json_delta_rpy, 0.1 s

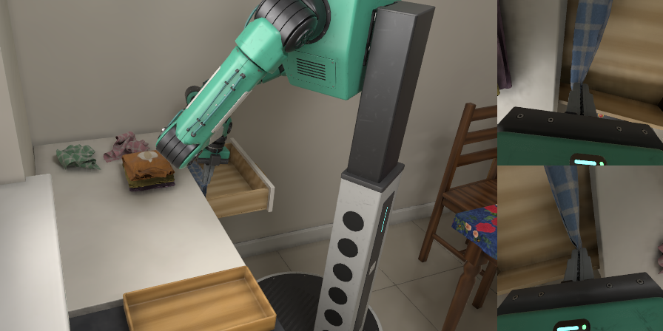R 626 -32 775, 10 15 -98, 52 83 18, 2. L 413 98 774, 9 15 -98, -53 -83 -18, 2. Base. Camera -478 1212 1633, 47 -73 -49, -82 -57 7

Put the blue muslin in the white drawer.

{"right": {"position": {"x": 0.4, "y": 0.4, "z": -5.9}, "rotation": {"roll": 0.3, "pitch": -0.2, "yaw": 0.0}, "grip": 0.01}, "left": {"position": {"x": 0.0, "y": 0.2, "z": -5.6}, "rotation": {"roll": 0.2, "pitch": -0.2, "yaw": 0.0}}}
